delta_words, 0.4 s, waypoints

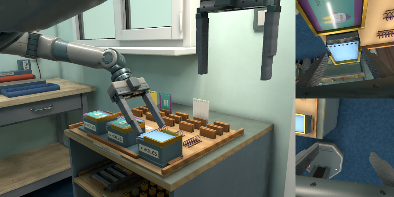R 169 70 529, 0 100 0, 69 0 -72, 128. L -1 264 752, 46 74 -49, 73 0 68, 86. Base. Camera 360, -1 23 97, 100 3 0

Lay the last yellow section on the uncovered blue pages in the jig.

R left 1 tipaway 0 L left 18 up 51 away 77 tipaway 16 cw 12 tipright 1 B500499500
